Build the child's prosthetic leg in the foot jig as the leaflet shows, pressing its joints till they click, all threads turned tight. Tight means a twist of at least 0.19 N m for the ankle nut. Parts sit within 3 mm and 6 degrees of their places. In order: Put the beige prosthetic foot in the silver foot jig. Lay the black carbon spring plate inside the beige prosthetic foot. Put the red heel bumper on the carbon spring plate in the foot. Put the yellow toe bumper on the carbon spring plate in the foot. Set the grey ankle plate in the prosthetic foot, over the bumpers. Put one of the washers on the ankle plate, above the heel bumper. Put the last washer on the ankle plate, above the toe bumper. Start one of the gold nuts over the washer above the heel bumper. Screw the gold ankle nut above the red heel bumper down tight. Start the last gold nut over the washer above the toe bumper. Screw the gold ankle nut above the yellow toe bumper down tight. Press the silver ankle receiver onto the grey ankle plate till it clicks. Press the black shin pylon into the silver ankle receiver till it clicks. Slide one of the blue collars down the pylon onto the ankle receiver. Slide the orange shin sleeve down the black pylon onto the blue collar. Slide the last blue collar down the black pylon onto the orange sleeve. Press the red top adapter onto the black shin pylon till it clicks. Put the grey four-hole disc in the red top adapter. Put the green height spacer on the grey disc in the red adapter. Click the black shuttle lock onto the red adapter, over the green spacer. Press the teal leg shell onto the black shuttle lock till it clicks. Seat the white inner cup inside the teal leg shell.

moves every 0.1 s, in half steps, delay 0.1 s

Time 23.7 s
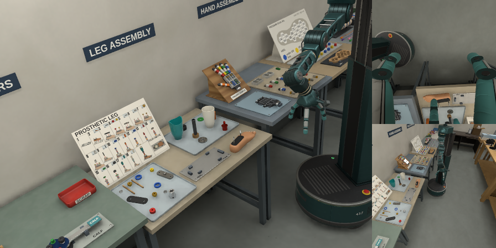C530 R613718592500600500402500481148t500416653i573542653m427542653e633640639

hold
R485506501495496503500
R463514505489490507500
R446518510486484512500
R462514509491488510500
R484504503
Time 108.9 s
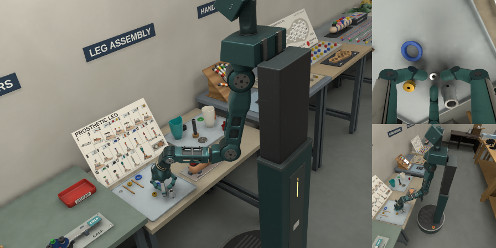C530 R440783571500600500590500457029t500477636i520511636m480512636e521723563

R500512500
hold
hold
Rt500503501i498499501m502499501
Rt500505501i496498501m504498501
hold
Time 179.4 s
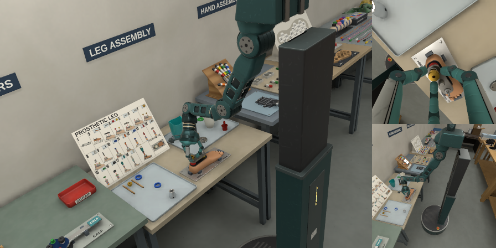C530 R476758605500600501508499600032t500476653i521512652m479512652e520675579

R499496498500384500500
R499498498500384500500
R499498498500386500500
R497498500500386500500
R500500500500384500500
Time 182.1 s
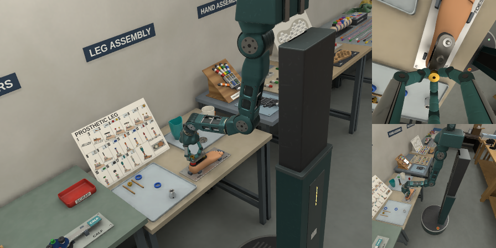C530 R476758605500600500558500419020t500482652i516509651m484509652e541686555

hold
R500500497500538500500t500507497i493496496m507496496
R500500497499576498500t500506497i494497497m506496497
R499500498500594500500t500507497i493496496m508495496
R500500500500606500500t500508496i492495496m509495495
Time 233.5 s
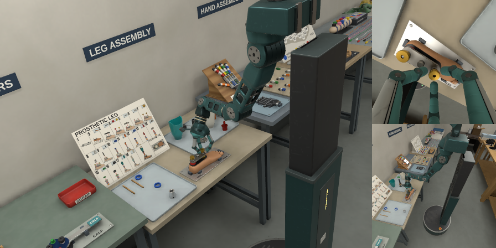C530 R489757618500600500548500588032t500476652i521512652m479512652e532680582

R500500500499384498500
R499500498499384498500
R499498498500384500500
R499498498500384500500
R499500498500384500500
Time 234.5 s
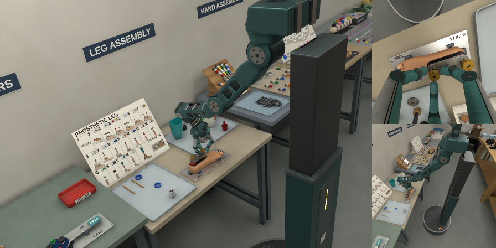C530 R489758618499600499401499487032t500476652i521512652m479512652e520679574

R500504497503384500500t500507500i494496500m506496500
R502504499503390500500t500511500i490494500m510494500
R502502499502430499500t500511500i490494500m510494500
R502500499500474500500t500500499i499500499m502499499
Rt500503496i495497495m507496494
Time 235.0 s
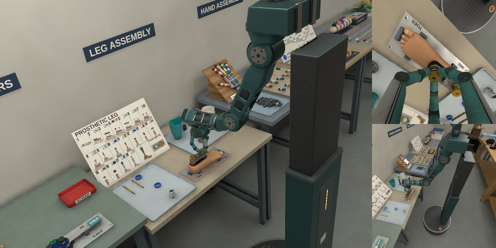C530 R489758618500600500446500416020t500482654i516509654m483510654e531687563

Rt500507495i491495493m512493492
R500502500500506500500t500505497i495497496m508495495
R499500498500544500500m507496496
R499498498500590500500
R499500498500612500500i495498498
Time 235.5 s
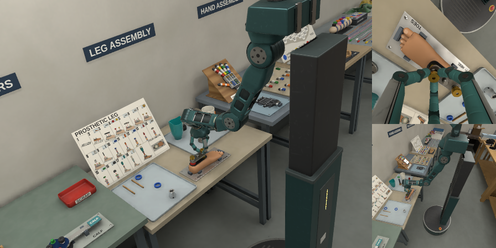C530 R489758617499600500428499430020t500482651i515509651m483510652e526684567

R498500501499616498500t500505498i494497498m508495496
R498498501499616498500t500506498i493496497m509494496
R500498503499616498500t500507497i491495496m510494495
R500498503500616500500
R500498503500616500500m510494495
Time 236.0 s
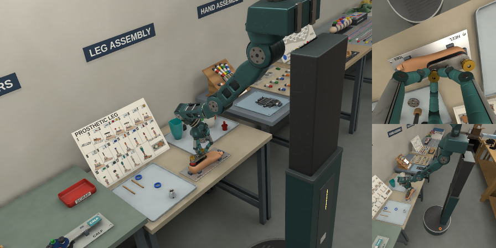C530 R489758617500600500405500532020t500482651i515509651m484509651e514668585

R500498503500614500500
R500498503500612500500
R500500503498612501500
R500500503500616503500
R501500504501616502500
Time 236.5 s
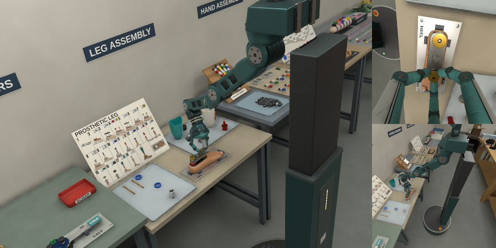C530 R489758618501600499483501599020t500482651i515509651m484509651e523671589

R502500503501616502500
R501500502503616500500
R501500502503616500500
R501500502501618502500
R503498500501618502500
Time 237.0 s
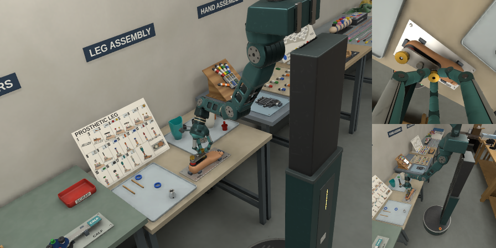C530 R489758618501600499580500560019t500482651i515509651m484509651e538686573

R503500500503618500500
R503500500503616500500
R501498502503608500500
R501500502504598499500
R501500502504580499500t500505498i495497498m506496497
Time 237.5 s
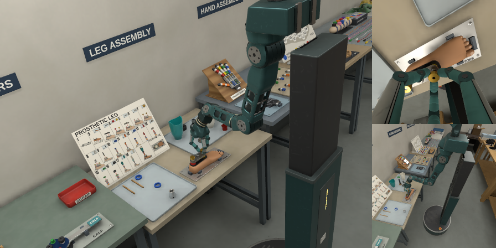C530 R489758618500600498592499460019t500482651i515509651m484509651e545692559

R501498502503544500500t500501499i499499499m502499499
R500498500503514500500t500499500i501500500m499500500
Rt500499500i501501500m499501500
Rt500498500i502501500m498501500
Rt500498500i502501500
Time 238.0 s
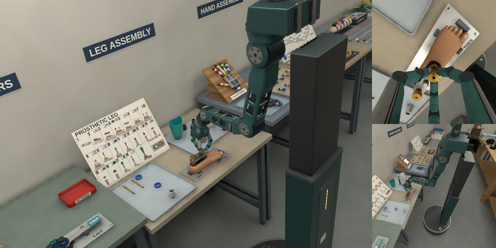C530 R489758618500600499577500436024t500480652i517510651m482510652e546693557

hold
Rt500498500i502501500m499501500
R501500502500488500500i502501500m498501500
R501500502500454500500t500498501i502501501
R500498500500426500500i502501501m498501501
R500498500500406500500
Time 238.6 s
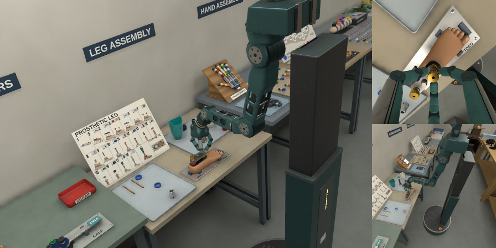C530 R489758618500600500589500455030t500476652i520512652m480512652e545692559

R498498501500392500500
R498496504498386501500
R500496503498384501500
R498498501500384503500
R498498501500384500500
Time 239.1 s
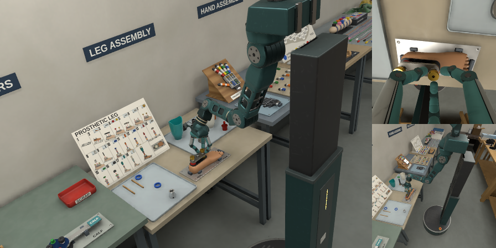C530 R489758618500600500584500554032t500476653i521512652m479512653e538685575

R500498500500384500500
R499498498500384500500
R499498498500384500500
R498498501500384500500
R498500501499384498500
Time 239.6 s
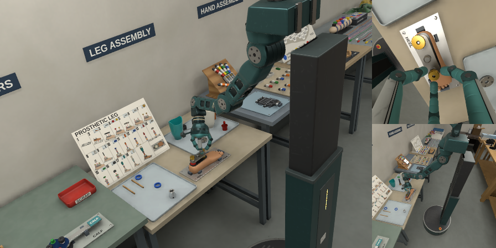C530 R489757618499600500490500600032t500476653i521512652m479512653e522671588

R499500498499384498500
R500498497500384500500
R500500497500384500500
R500502497500384500500
R500502497500386500500
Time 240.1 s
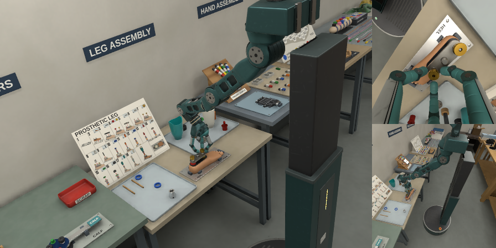C530 R489757618499600499407500536032t500476653i521512652m479512653e515671582

R502504499501386502500
R502504499501384502500t500501500m501499500
R502504499502384499500t500507500i495497500m506497500
R502502499503384500500t500512500i490494500m511494500
R502500499501416502500t500511500i490494500m511494500
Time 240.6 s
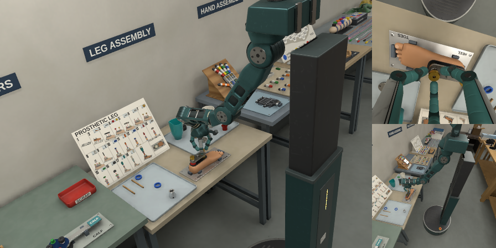C530 R489758618500600499425499434025t500480653i519511653m481511653e528685566

R502500499500462500500t500500499i500500499m503498499
Rt500505496i495497496m507496495
Rt500509495i490494494m512493493
Rm511494494
Rt500508497i491495496
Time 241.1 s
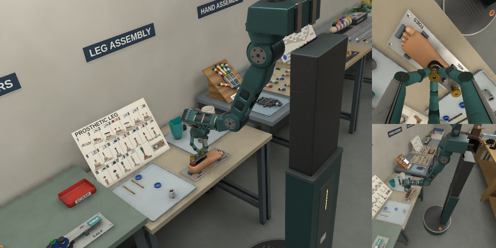C530 R489758618500600499446499416019t500483653i516509652m484509653e531687564

R502500499501512502500
R499502498500554500500
R499502498499596498500
R500500500499612498500
R500500500499614498500t500509496i489494495m512493494
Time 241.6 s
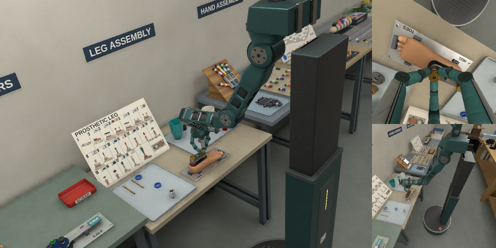C530 R489758618499600500413499451019t500483653i516509652m484509653e522681571

R498500501500616500500t500510496i488493494m513492493
R498500501500616500500t500511495
R498500501499616498500
R498500501500616500500
R500500503500612500500
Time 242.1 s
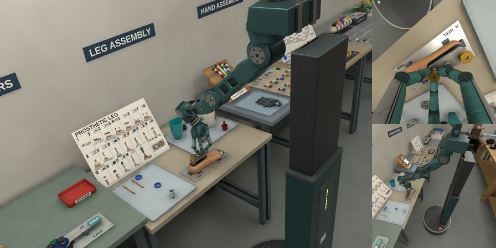C530 R489758618500600500417500555019t500483653i516509652m484509653e513664589

R501500502500608500500
R501500502500610500500
R503500500498612501500
R503500500500614500500
R503500500500616500500
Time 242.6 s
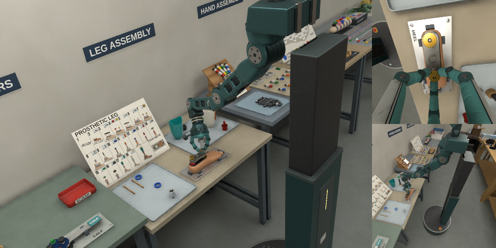C530 R489758618500600499507501600019t500483653i516509652m485509653e527675586

R501500502501616502500
R503500500503616500500
R503500500503618500500
R503502500502618499500
R503502500502616499500
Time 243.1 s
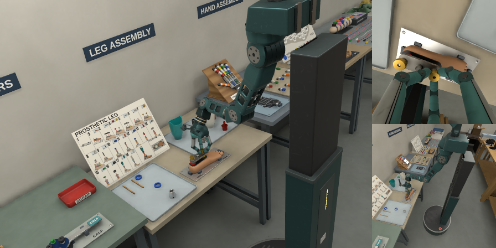C530 R489758618501600499592500539019t500483653i516509652m485509653e541688569

R503500500503616500500
R503500500503608500500
R501500502503596500500
R501500502504576499500t500506498i492496497m508495496
R500500500504540499500t500501499i499499499m502499499
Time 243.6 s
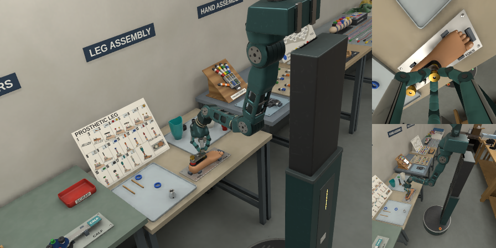C530 R489758618499600498583499445019t500483653i516509652m484509653e545692558

Rt500499500i501500500m499500500
Rt500499500i501501500m499501500
R501500502t500499500i501501500m498501500
Rt500498500i502501500m498501500
Rt500494499i504503500m495503500
Ri503502500
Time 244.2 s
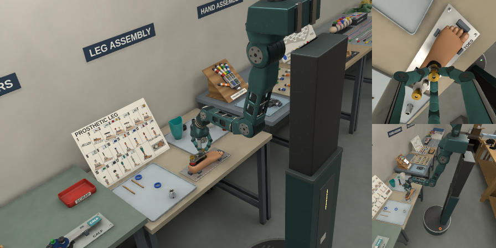C530 R489758618500600500577500436026t500479653i519511653m482510653e546692557

Rt500497500m497502500
hold
R500500500500488500500
R502500499500452500500
R502498499499422498500
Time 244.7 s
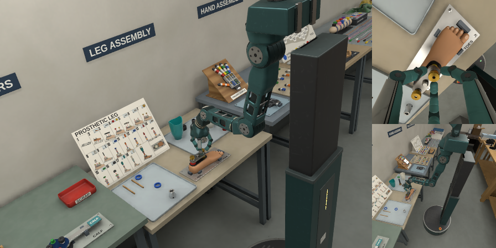C530 R489759618500600500582500443033t500475653i521512653m478513653e546692558

R501498502500404500500
R500498503498392501500
R498496501498386501500
R497496502501384502500
R500498503501384502500
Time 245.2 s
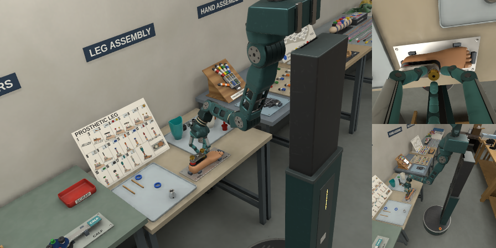C530 R489758618500600500593500536033t500475653i521512653m478513653e540687571

R498498501498384501500
R500498500497384500500
R500498500500384500500
R498498501500384500500
R497498500500384500500
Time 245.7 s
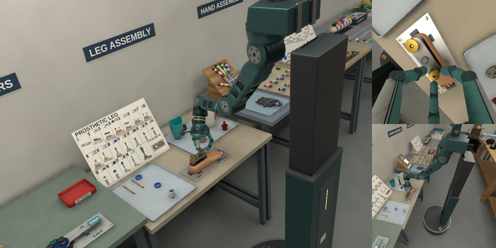C530 R489758618499600500510500599033t500475653i521512653m478513653e525674587

R499498498500384500500
R500500497500384500500
R499500498500384500500
R499500498500384500500
R502502499502384499500
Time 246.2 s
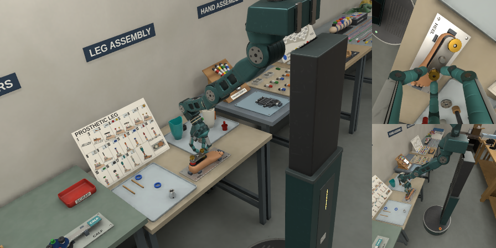C530 R489757618499600499416500554033t500475653i521512653m478513653e515668585

R502504499502384499500
R500502497500386500500
R502502499501386502500t500502500i498499500m502499500
R502504499501384502500t500508500i494496500m507496500
R502504499500386500500t500513500i489494500m512493500
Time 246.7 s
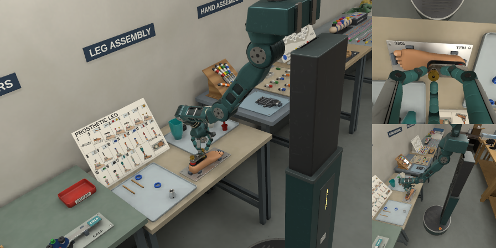C530 R489758618499600499414499450031t500476653i520512653m479512653e525683568

R502502499502420499500t500504499i497498499m503498499
R502500499503466500500t500504497i495497496m506497496
Rt500507495i490494493m511494492
R500500500500500500500t500509495i489494494m513492492
hold
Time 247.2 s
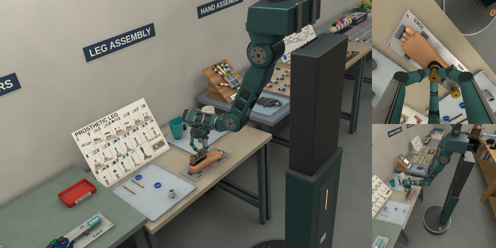C530 R489759618500600500446500416020t500482652i515509652m484509652e531687563

R500498500i489494494
R499498498498536501500t500515492i481489488m521488487
R499498498498582501500t500521488i474485482m527484481
R498500501500608500500
R498498501500616497500
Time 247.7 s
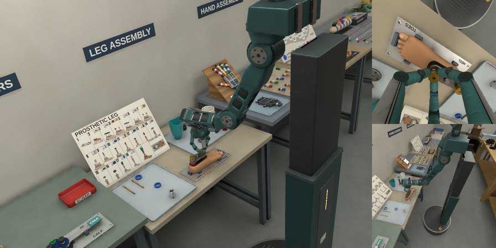C530 R489759618499600499418499443018t500483651i515508651m484509652e523682570

R500498500499616498500m527484481
R500498500500616500500
R500496500499610498500
R501496502499602498500
R501496502500598500500
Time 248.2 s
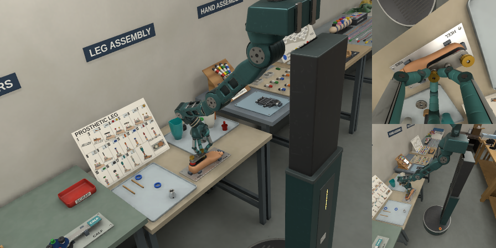C530 R489759617500600500411500545018t500483651i515508651m484509652e513665588

R500496500500596500500
R500498500498594501500
R500498500498600501500t500516492i479489488m522487486
R501498502500610500500t500514493i482490490m519488488
R501498502500614500500t500516492i480489488m522487486
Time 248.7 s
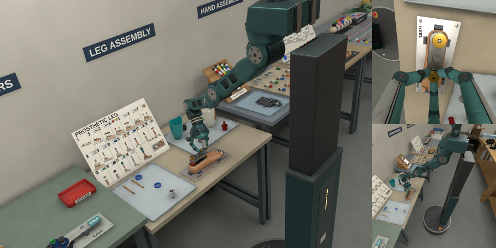C530 R489759618500600500484500599018t500483651i515509651m484509652e523671588

R501498502500614500500t500518491i477487485m525485484
R500498500501616502500t500521489i474486482m527484481
R500498500501616502500m527484481
R502498499500616500500m527484481
R502498499500616500500m527484481
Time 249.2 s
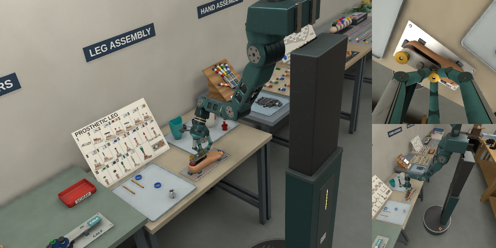C530 R489759618500600500580500560018t500483651i515508651m485509652e539686573

R502498499500616500500
R502498499502616499500
R502498499502608499500
R500498500502596499500
R500498500502578499500t500514493i483490490m519489489
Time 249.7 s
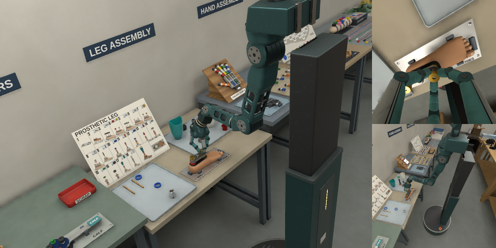C530 R489759618500600499591500460018t500483651i515508651m485509652e545692559

R498498501503544500500t500503499i496498498m505497498
Rt500499500i501500500m499500500
Rt500499500
R500498500t500498499i501501499m499501499
Rt500498499i501501499m499501499
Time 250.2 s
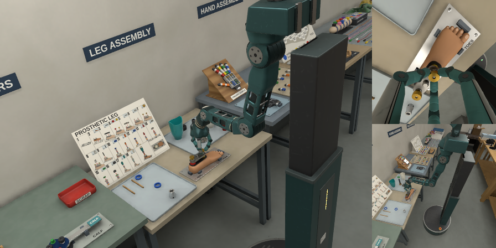C530 R489758618499600500577500436022t500481652i517510652m482510652e545692557

Rt500497500i502501500m498501500
Ri502501500m498501500
R502500499499490498500
R502500499499456498500t500498500i502501500m498501500
R502500499500424500500i502501501
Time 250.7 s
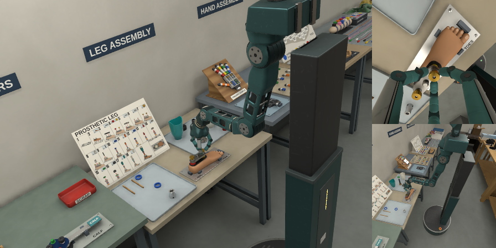C530 R489758618500600499581499442028t500478652i519511651m480511652e545692558

R500498500500406500500t500498500
R501498502500392500500t500499501
R500496503500386503500
R498496501500384503500
R498498501500382500500i501500500
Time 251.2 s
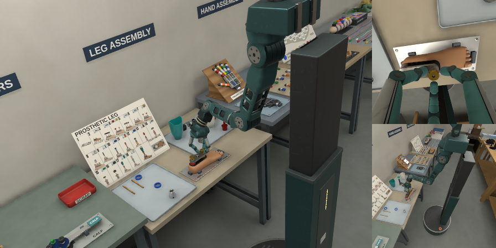C530 R489758618500600500594500534032t500476653i521512652m479512652e540688571

R498498501500384500500
R500498500500384500500
R500498500499384498500
R500498500499384498500
R498498501500384500500
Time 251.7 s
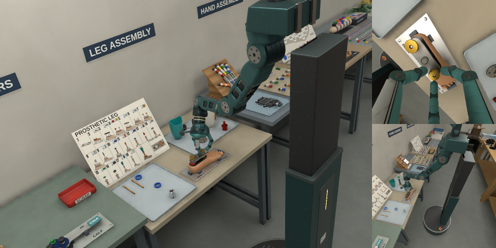C530 R489757618500600500512500599032t500476653i521512652m479512652e525674587

R499500498500384500500
R499500498500384500500
R499500498500384500500
R499500498500384500500
R500502497500384500500
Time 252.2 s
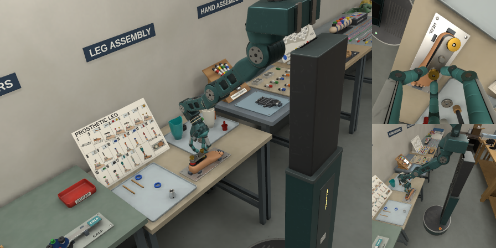C530 R489758618499600500417500556032t500476653i521512652m479512652e514667586

R502502499502384499500
R502502499502386499500
R502502499500384500500t500501500
R502504499501384502500t500507500i495497500m504497500
R502504499501386502500t500512500i490494500m509495500
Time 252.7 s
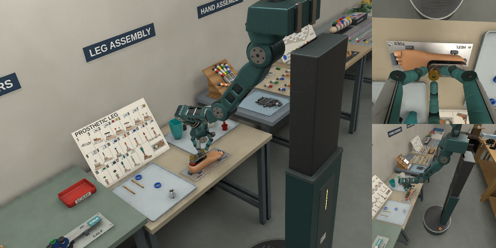C530 R489758618500600499413499451031t500476653i521512652m479512652e525683569

R502502499502416499500t500511500i490494500m509495500
R502500499502462499500t500501499i499500500m500500499
Rt500509493i489494492m512493492
Rt500518488i479488484m522487484
Rt500523487i474485481m527484481
